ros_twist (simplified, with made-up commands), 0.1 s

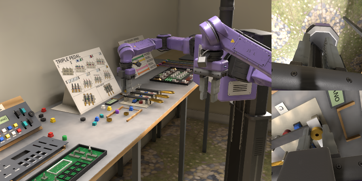R 450 -314 70, 0 0 -100, 62 -78 0, 23. L 308 442 265, 0 0 -100, 61 -79 0, 27. Base. Camera 736 1379 597, -19 -94 -30, -98 20 0

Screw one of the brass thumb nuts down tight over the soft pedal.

right_twist: {linear: {x: 0.000, y: 0.000, z: 0.000}, angular: {x: 0.00, y: 0.00, z: 1.22}}
right_gripper: {position: 0.038}
left_twist: {linear: {x: 0.000, y: 0.000, z: 0.000}, angular: {x: 0.00, y: 0.00, z: 0.00}}
left_gripper: {position: 0.027}
cmd_vel: {linear: {x: 0.000, y: 0.000}, angular: {z: 0.00}}
